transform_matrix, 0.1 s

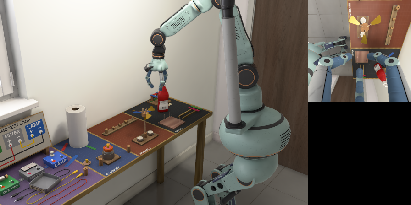R 337 192 282, 0 0 -100, 86 -52 0, 44, tips 0 -30 147, 26 15 146, -26 15 146. Camera -777 1593 1021, 57 -70 -42, -77 -63 0
matrix: 0.518 0.855 -0.003 0.337 0.855 -0.518 -0.004 0.192 -0.005 -0.001 -1.000 0.282; gripper: 0.044; thumb: 0.000 -0.030 0.147; index: 0.026 0.015 0.146; middle: -0.026 0.015 0.146

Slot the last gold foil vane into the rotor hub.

done
